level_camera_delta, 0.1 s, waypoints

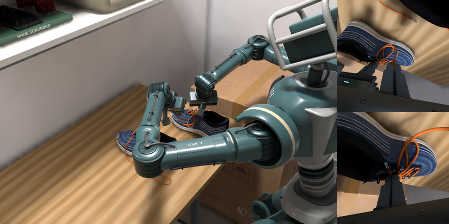R 119 801 1156, 0 88 47, -100 1 -2, 2. L 15 748 1059, 30 80 52, -92 10 38, 2. Base. Camera 919, -2 57 82, 100 3 0

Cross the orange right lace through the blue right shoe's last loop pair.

R502498498499508500499 L501500500499499501498 B501500500
